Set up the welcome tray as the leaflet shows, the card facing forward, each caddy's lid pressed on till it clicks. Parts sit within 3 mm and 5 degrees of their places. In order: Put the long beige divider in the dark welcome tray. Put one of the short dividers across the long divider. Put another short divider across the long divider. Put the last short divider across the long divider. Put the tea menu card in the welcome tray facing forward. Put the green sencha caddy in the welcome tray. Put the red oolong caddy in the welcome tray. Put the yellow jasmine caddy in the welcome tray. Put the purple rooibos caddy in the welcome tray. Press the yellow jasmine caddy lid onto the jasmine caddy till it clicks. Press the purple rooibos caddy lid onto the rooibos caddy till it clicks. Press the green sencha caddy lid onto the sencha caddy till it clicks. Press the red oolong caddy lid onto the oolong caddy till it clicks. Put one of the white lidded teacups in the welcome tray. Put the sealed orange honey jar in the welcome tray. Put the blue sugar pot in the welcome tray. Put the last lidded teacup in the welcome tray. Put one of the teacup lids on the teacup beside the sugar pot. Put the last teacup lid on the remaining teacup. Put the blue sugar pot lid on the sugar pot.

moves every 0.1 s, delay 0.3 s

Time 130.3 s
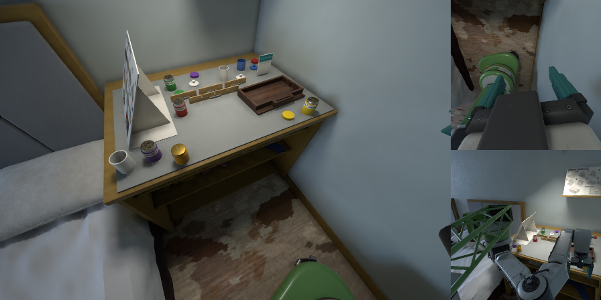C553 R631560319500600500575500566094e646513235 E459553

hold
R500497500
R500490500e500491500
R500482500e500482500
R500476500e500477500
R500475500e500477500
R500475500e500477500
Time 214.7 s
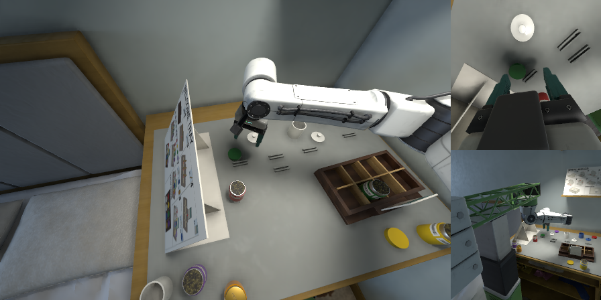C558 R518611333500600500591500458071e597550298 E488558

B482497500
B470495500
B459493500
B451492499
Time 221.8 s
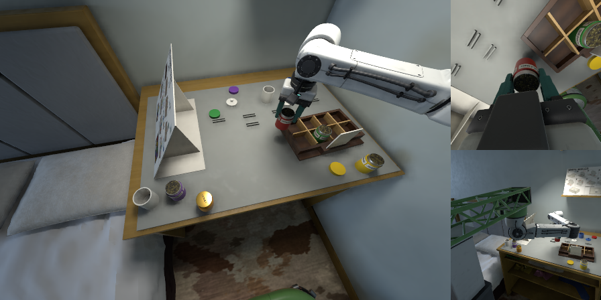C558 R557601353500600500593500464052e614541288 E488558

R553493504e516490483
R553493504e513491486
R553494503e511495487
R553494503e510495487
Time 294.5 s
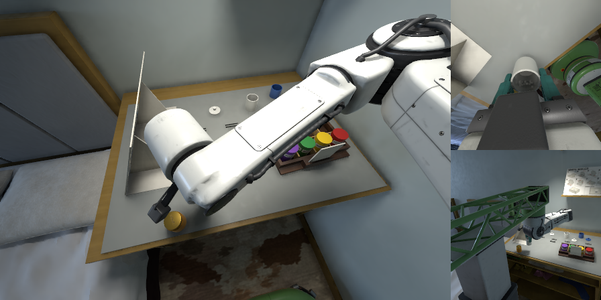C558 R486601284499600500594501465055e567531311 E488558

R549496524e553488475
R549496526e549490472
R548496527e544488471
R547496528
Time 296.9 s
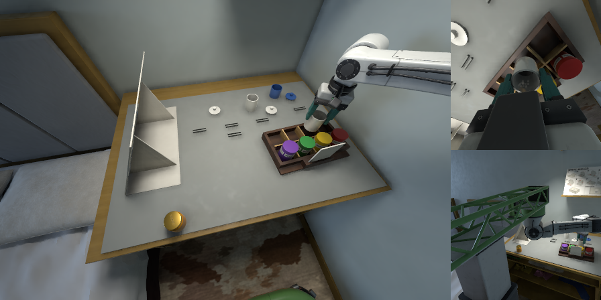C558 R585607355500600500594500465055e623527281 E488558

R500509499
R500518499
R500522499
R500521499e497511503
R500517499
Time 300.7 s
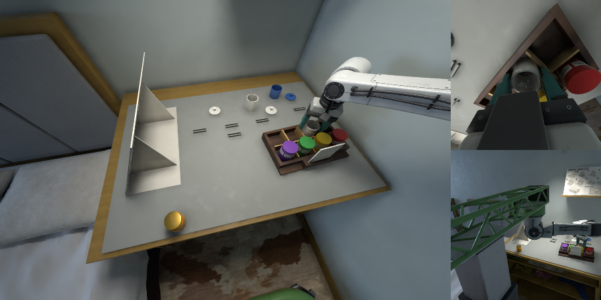C558 R586620355500600500594500465063e622535281 E488558

R471469480500498500509
R461480472500498500500
R456490469500498500500e499491501
R454497468499497500500e497494504
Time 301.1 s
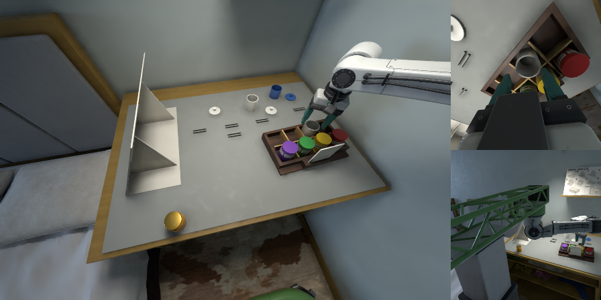C558 R581609352500600500594500466063e624528280 E488558

R454498468499497500500e493497508
R454499468500497500500e491501510
R454499468500497501500e490501511
R454498468500497501500e485502515
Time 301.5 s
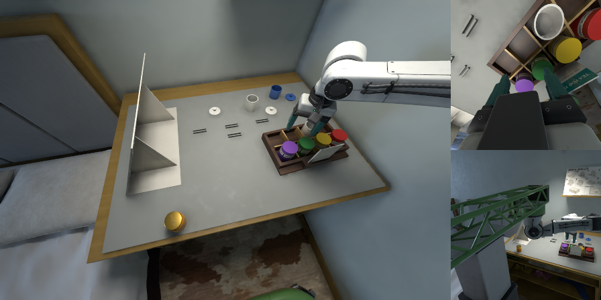C558 R563605338500600500595500469072e624524280 E488558

R453500468499497500500e481504519
R453500467499497500500e478504521
R454499467e477506521
R454498468500498500500e472506523
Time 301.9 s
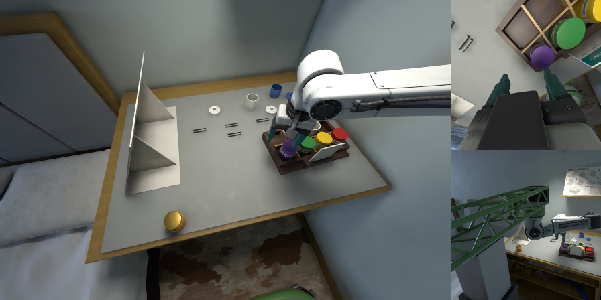C558 R543603324500600501596500473072e619523285 E488558

R454500468500497500500e467507524
R454499468500497501500e463506524
R454499467500497501500
R454499468500497500500
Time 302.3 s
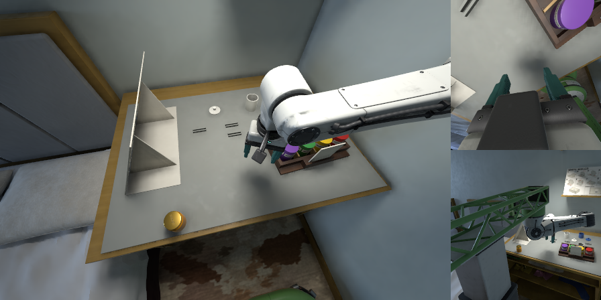C558 R523603310500600500597500477072e608526295 E488558

R454499468500497500500
R454499468499497500500e447508518
R454499468499497500500e444506515
R454500468500497500500e443506512
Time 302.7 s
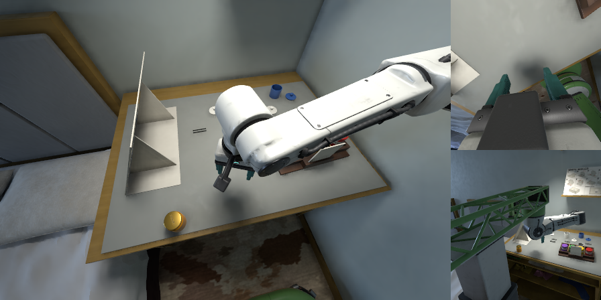C558 R503603296500600501598500481072e590529305 E488558

R454500468500497501500e444507508
R454500468500497501500e443506504
R455503468e443507500
R460512471500498500500e448512496
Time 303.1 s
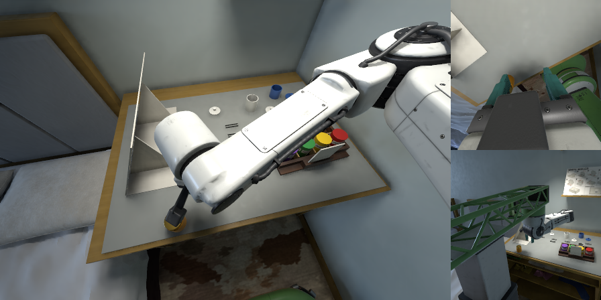C558 R484603281500600500599500486072e566532311 E488558

R468520477500498500500e459516494
R481523487
R493520495500499501500
R499512500
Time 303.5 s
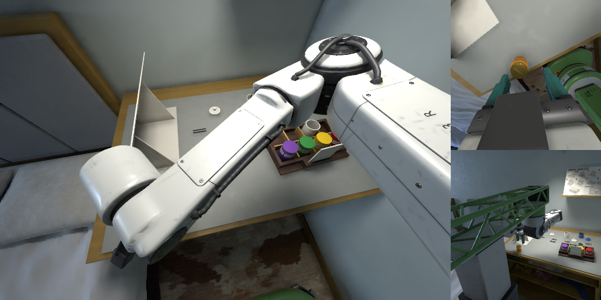C558 R465606268500600500599500489072e542536311 E488558

R500504500
hold
hold
R499511501
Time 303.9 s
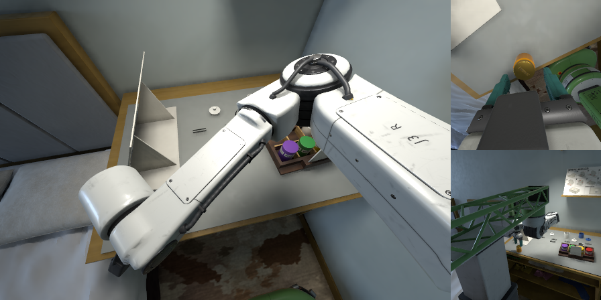C558 R462613266500600500599500490072e536541309 E488558

R497521501500500500468
R497524501
R499520500e499509498
R500511500
R500503500
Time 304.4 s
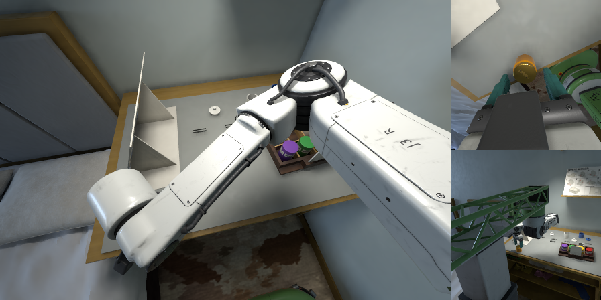C558 R462618266500600500599500490072e535545309 E488558

hold
hold
hold
hold
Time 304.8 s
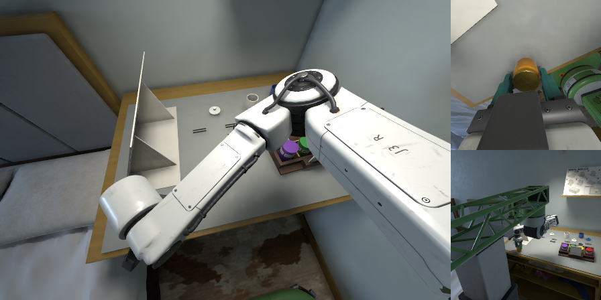C558 R461623267500600500599500490054e535547308 E488558

R503488502
R507476506
R518471515
R529473524e537477508
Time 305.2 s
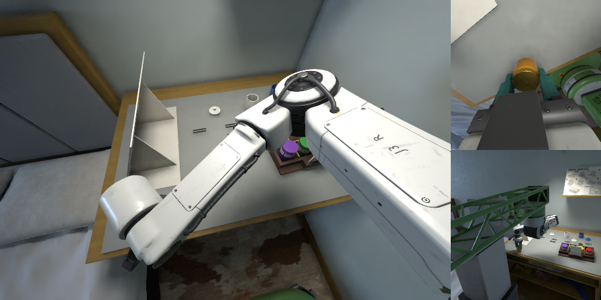C558 R461623267500600500599500490053e535547308 E488558

R536480530e545479506
R538486532e550483503
R539490533e552485500
R540490534e549485496
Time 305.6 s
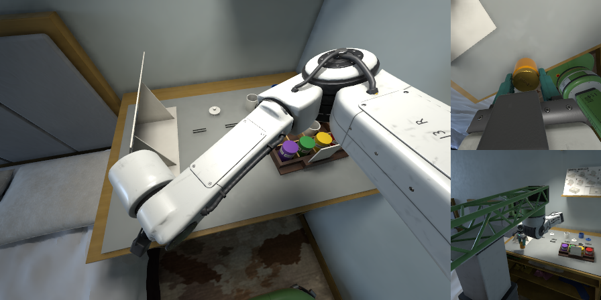C558 R470612275499600500599501490053e545540311 E488558

R540491534e549485493
R540491534e548487490
R539492533e545488488
R539491533e541485487
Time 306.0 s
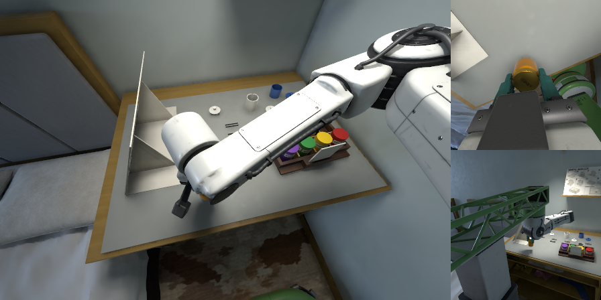C558 R487607289499600500600501490053e567533311 E488558

R540491533e540487485
R540491533e537488483
R539491534e533488483
R539491534e529489483
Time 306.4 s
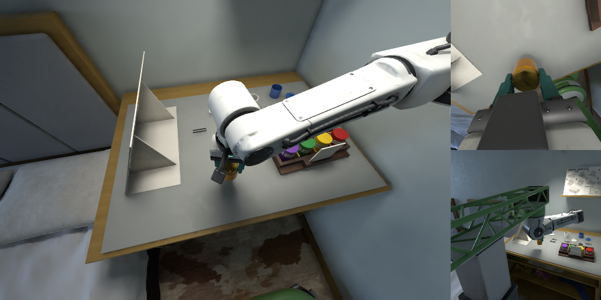C558 R504604304500600500600500490053e586527306 E488558

R540491533e527489483
R540492533e523491484
R539491534e520490485
R539492533e516494487
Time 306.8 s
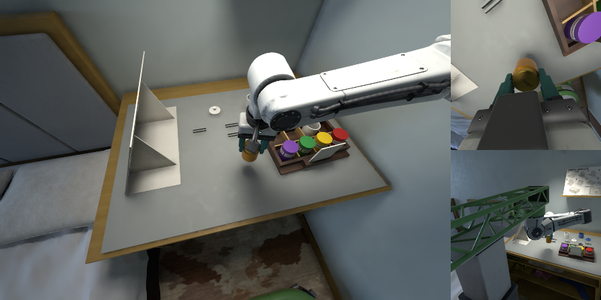C558 R521600319499600500600501490053e601522299 E488558

R539495533e515498488
R539501533e511501491
R534512528e508507494
R526521522e503512498
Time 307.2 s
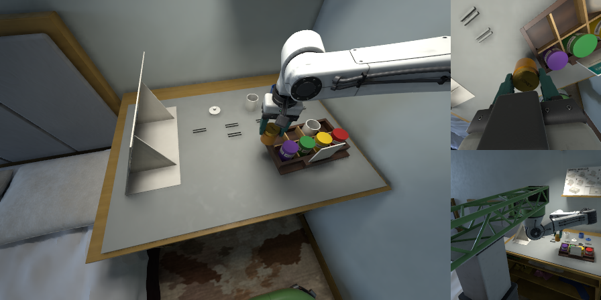C558 R538597333500600500600500490053e610519292 E488558

R514523512
R505519504
R501509500
hold
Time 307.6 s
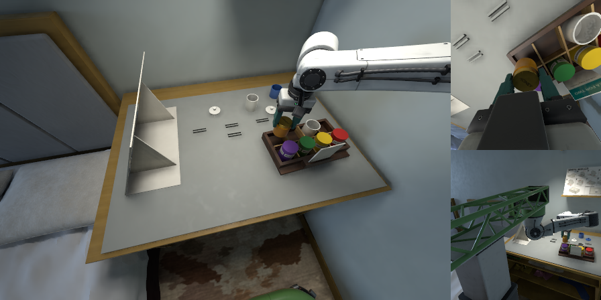C558 R551603345500600500599500490053e614521290 E488558

hold
R499499500
R500501500
R500509499
R500518499
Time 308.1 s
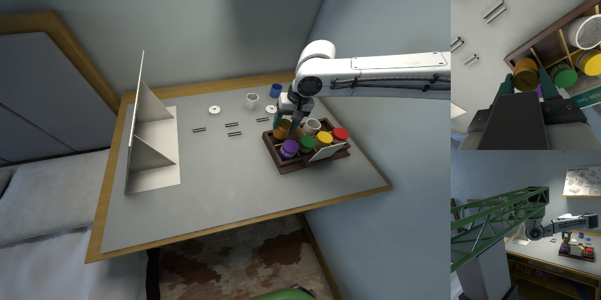C558 R552606345500600500600500490053e614524290 E488558

R499522499
R499521499
R500517500
R500512500500500500510
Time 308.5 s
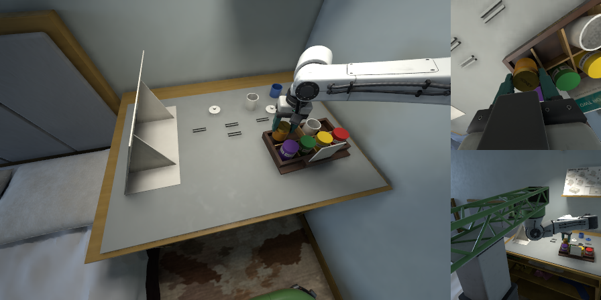C558 R552611345500600500599500490053e614527290 E488558

R500506500500500500508
hold
hold
hold
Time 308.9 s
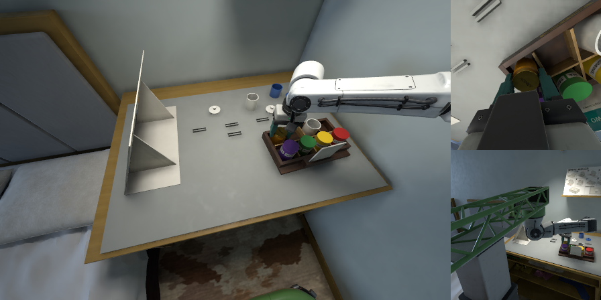C558 R551618345500600500599500490053e613533291 E488558

hold
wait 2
R500488500e501488500
R502476502500501500500
R512471510500504500500
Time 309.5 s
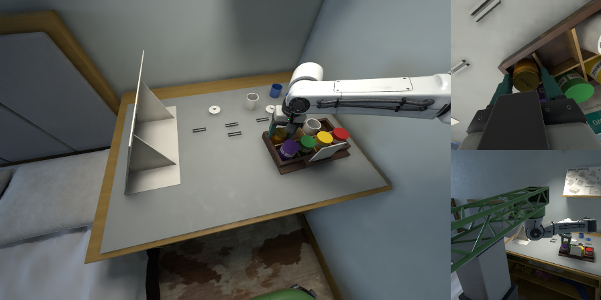C558 R551619345500600500599500490061e613533291 E488558

R522475520500507500513
R530484528500509500500
R534493532500511500500e498499502
R536498534500512500500e496501504
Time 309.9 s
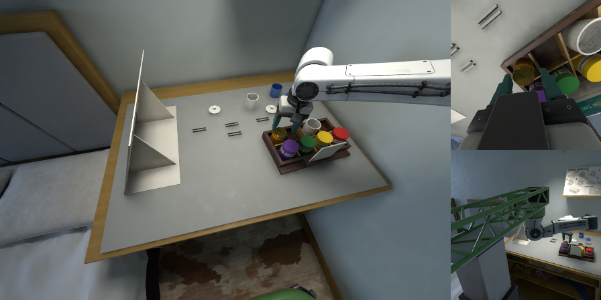C558 R555609348500600500599500486061e614527290 E488558

R536499534500511500500e493502506
R536501533500511500500
R535502533500511500500
R532508529500510499500
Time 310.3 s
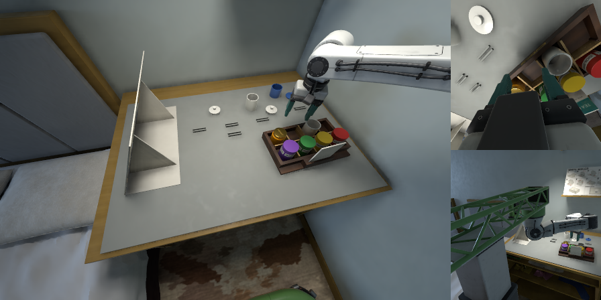C558 R569607362500600500595500470070e613526291 E488558

R526514525501508499500
R516516516501505499500
R508515508501503500500
R502509503e496502503
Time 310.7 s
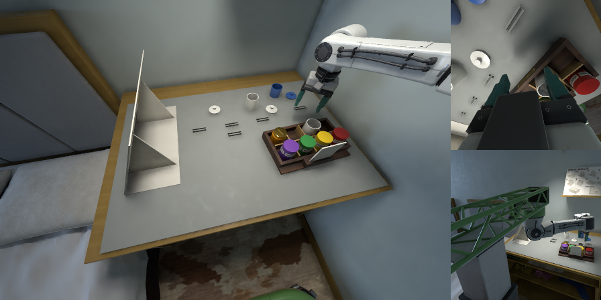C558 R583609376499600499590500456074e608530295 E488558

Re499498501
hold
hold
hold
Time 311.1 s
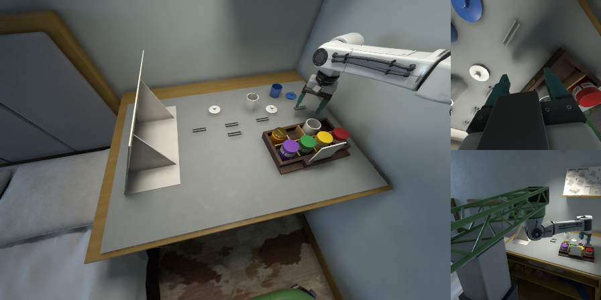C558 R587614379499600500588501452074e604535297 E488558

hold
B503501500
B508502500
B513503500
B518505500
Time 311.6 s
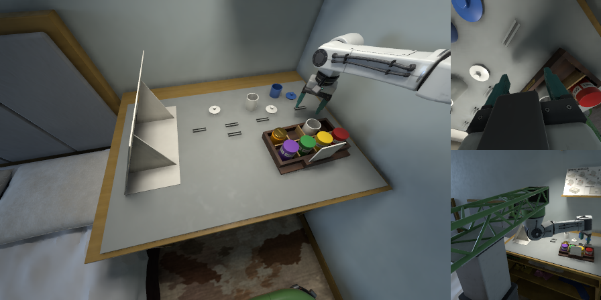C558 R586614379499600500588501452074e604534297 E488558

B523506500
B527507500
B530507500
B532508500
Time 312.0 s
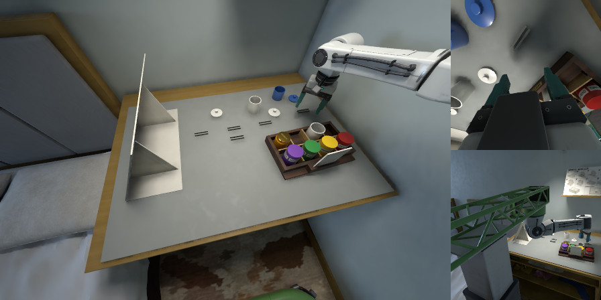C558 R586614379499600500588501452074e605534296 E488558

B534509500
B536509500
B536509500
B534509500
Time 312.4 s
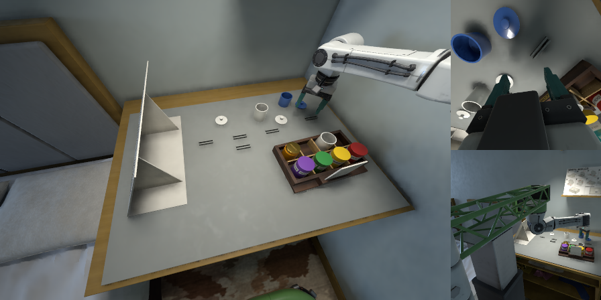C558 R586614379499600500588501452074e605534295 E488558

B532508500
B530507500
B526507500
B522506500
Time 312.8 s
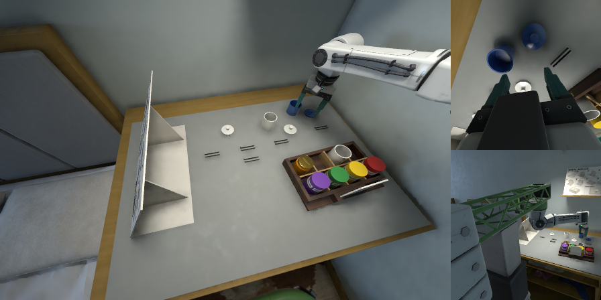C558 R586614379499600500588501453074e605534295 E488558

B517504500
B512503500
B507502500
hold
